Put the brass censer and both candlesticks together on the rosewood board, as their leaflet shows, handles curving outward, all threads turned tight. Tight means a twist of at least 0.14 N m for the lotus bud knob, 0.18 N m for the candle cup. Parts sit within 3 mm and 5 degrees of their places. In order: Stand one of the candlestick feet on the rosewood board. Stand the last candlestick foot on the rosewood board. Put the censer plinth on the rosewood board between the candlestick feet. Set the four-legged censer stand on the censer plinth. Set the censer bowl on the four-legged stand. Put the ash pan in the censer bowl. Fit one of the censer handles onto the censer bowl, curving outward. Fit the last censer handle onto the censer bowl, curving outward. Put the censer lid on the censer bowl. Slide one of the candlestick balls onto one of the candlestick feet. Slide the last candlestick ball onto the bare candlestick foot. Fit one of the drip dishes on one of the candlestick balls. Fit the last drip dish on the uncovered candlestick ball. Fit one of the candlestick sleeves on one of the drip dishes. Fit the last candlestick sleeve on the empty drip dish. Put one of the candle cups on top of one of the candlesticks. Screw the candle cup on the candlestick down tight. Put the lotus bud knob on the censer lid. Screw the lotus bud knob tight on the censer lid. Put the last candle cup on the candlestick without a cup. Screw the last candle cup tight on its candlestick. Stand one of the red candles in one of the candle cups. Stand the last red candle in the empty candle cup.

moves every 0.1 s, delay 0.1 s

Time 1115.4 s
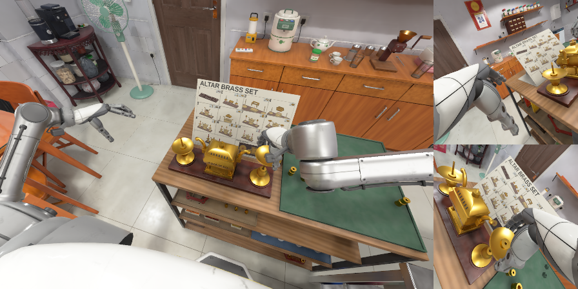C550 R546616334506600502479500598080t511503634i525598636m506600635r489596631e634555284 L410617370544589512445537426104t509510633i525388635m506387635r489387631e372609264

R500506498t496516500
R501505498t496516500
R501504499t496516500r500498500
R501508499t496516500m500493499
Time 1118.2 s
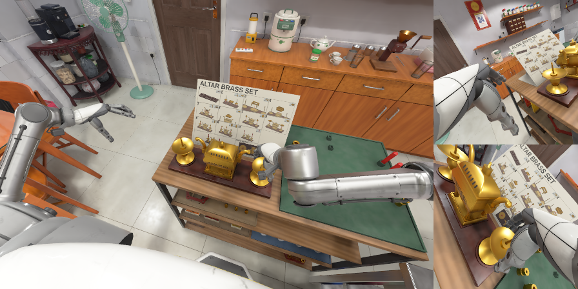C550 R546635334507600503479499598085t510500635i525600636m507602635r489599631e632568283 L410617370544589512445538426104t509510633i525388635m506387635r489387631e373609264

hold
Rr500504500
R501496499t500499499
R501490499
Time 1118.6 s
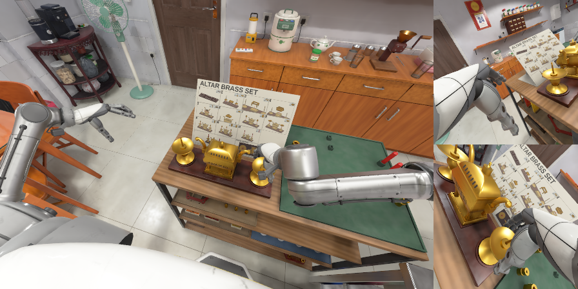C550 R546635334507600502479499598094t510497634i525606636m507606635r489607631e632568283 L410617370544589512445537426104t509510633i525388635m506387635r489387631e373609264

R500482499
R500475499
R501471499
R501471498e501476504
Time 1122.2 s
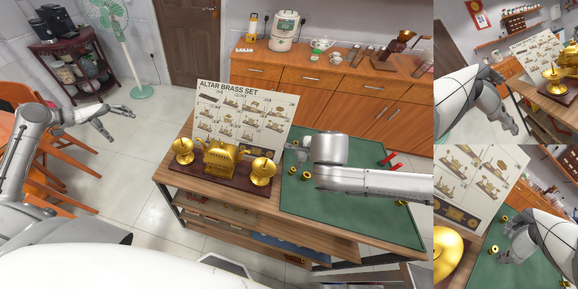C550 R580633341501600500544500590040t514523634i526578636m507579635r489543572e643565270 L410617370544589512445538426104t509510633i525388635m506387635r489387631e372609264

R504524499t500499500i500499500m500499500
R501516498t500505499i500496499m500498499r500500499
R501508499t500501500i500499500m500499500
hold
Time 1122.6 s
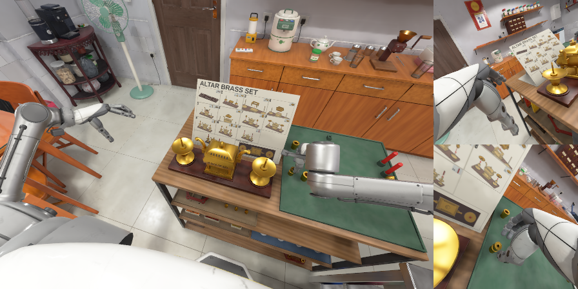C550 R582642341501600500548500588036t514524634i526575635m507577635r489543571e642571269 L410617370544589512445537426104t509510633i525388635m506387635r489387631e372609264

R500500499t500505500i500498500m500497500r500500499
Rt500501500i500501500m500501500r500500501
Ri500501500m500501500r500500501
hold
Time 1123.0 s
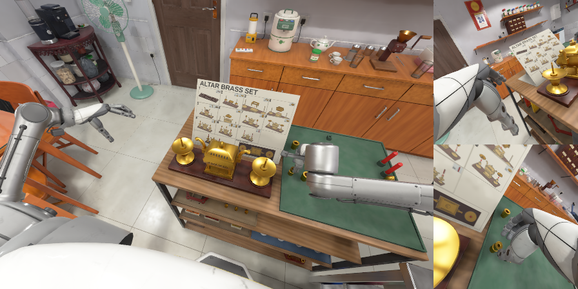C550 R582643341501600500547499588033t515526634i526575635m507576635r489543571e641571269 L410617370544589512445537426104t509510633i525388635m506387635r489387631e372609264

hold
hold
R501508499500499501500
R500516499500499502500
R500518498
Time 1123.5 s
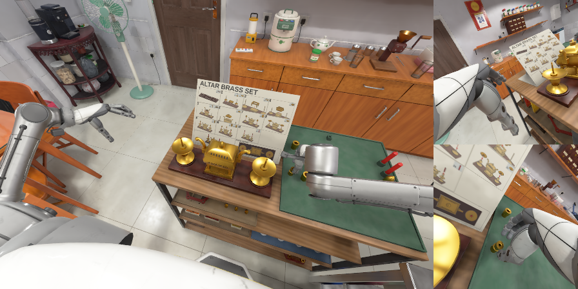C550 R582645341500600500547500588036t514525634i526576635m507577635r489543572e642572269 L410617370544589512445538426104t509510633i525388635m506387635r489387631e372609264

R500516498
R501513499e497505502
R501509499
R501505499
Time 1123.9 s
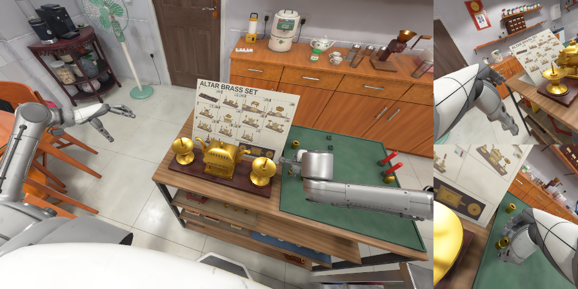C550 R582651341499600500547500588036t514525634i526576635m507577635r489543572e640576268 L410617370544589512445537426104t509510633i525388635m506387635r489387631e372609264

R501503499
hold
R500500498
hold
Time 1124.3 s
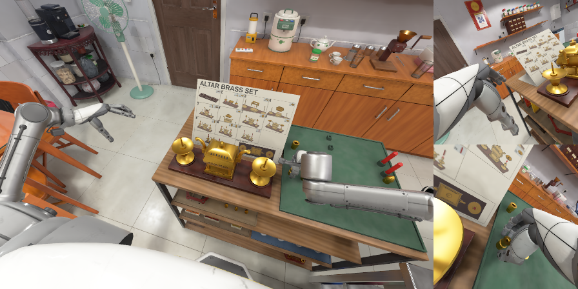C550 R582653341499600500547500588036t514525634i526576635m507577635r489543572e640577268 L410617370544589512445537426104t509510633i525388635m506387635r489387631e372609264

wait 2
Rt500502500i500496500m500497500
Rt501504500i500495500m500495500
Ri500495500
Rt500503500i500495500m500495500
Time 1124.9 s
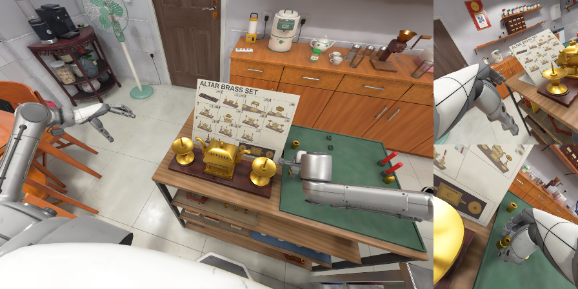C550 R582653341499600500547500588029t515527634i526572635m507573635r489543572e640577268 L410617370544589512445537426104t509510633i525388635m506387635r489387631e372609264

Rt500503501i500495500m500495500
Ri500495500m500495500
Rt501504500i500495500m500495500
Rt501506500i500494500m500495500
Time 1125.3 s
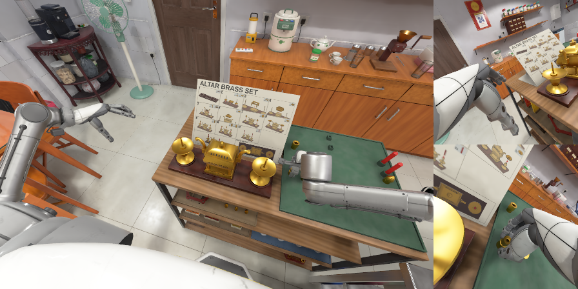C550 R582653341499600500547500588021t515530635i526567636m507568635r489543572e640577268 L410617370544589512445537426104t509510633i525388635m506387635r489387631e372609264

Ri500494500m500495500
Rt500504499i499498499m500499499
Rt501510497i499495498m500496498r500501498
Rt502517494i498493496m499493496r500500497
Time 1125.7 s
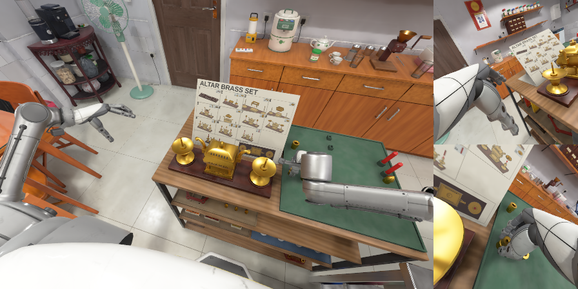C550 R582653341499600500547500588016t515532635i526564636m507565636r489543572e640577268 L410617370544589512445538426104t509510633i525388635m506387635r489387631e372609264

R501499499t502517494i498491496r500500497
R501497499t502518495i498489497m499491497r500500497
R501494499t501517495r500500497
R500490499t501514496i499490497m500493497r500500497
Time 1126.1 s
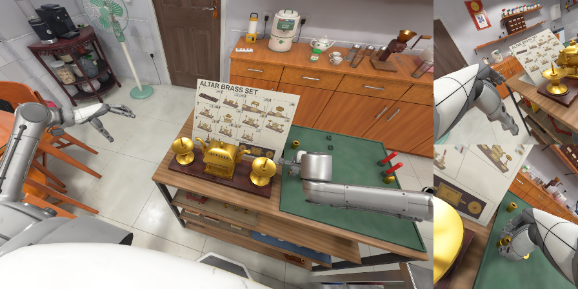C550 R582653341499600500547500588014t516534634i526565635m506564635r489544568e640577268 L410617370544589512445537426104t509510633i525388635m506387635r489387631e372609264

R500486499t501512496i499492497m500495497r500501497
R501482499t501512496r500501497
R501482499t501515496m500494498r500501497
R501485499t501517495i498491497r500501497
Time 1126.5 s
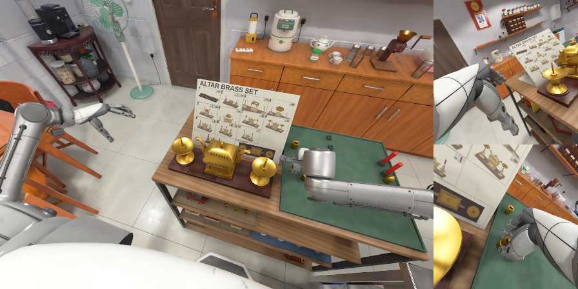C550 R582647341499600500547500588014t516533634i526564636m506564635r489544564e641574268 L410617370544589512445537426104t509510633i525388635m506387635r489387631e372609264

R500490499t501518495m500493497
R500494499t501518495r500501498
R501497499t501518495i498490497r500501499
Rt501518495
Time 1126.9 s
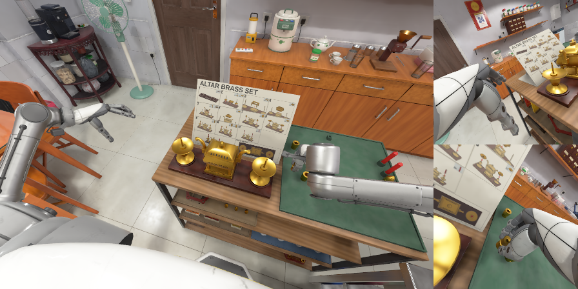C550 R582643341499600500547500588014t516534634i526564636m507564635r489546561e642572268 L410617370544589512445537426104t509510633i525388635m506387635r489387631e372609264

Rt501517495
Rt501517495
Rt501517494
Rt501518494
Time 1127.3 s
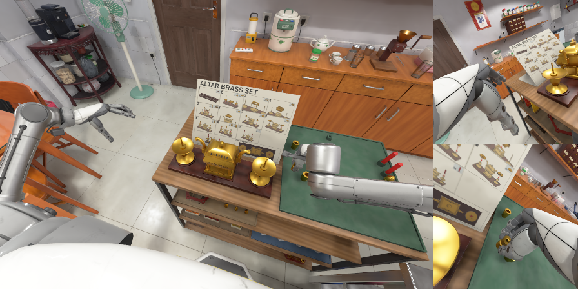C550 R582643341499600500547500588014t516534634i527564636m507564635r489546560e642572268 L410617370544589512445537426104t509510633i525388635m506387635r489387631e372609264

Rt501518494
R501493499t501517495
R501482499t501517495i497489496e502486503
R501467499t501517495e504477503
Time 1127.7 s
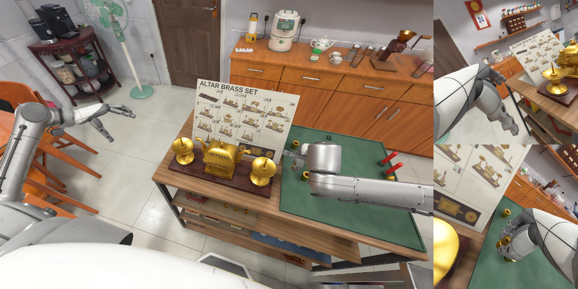C550 R582641341499600500547500588014t516534634i527564636m507564635r489546560e642571268 L410617370544589512445537426104t509510633i525388635m506387635r489387631e372609264

R500455498t501517495e505470503
R500446499t501518494
R501443499t501518494
R496443499499499500500t501518494
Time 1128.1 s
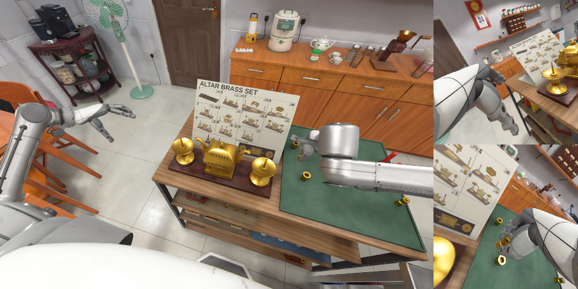C550 R582622341499600501547500588014t516534634i526564636m507564635r489546560e644560269 L410618370544589512445538426104t509510633i525388635m506387635r489387631e372610264

R488445501499498500500t501518495e496465510 Le500500503
R475453503499497500500t501517495e489470520 Le500500503
R461467506500495500500t501517495e481482531
R450480508500493500500t501518494e474493539
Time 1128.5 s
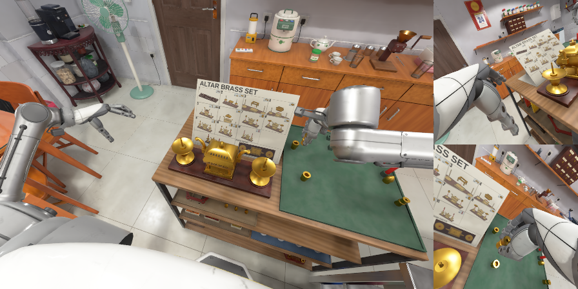C550 R574601343499600500544500590014t516533634i526564636m507564635r489546560e643546273 L410617370544589512444537426104t509510633i525388635m506387635r489387631e372609264

R446491508500493501500t501518494e469499540
R445497508500493501500t501518494
R445499507500492501500t501518494
R444498507500492501500t501517494
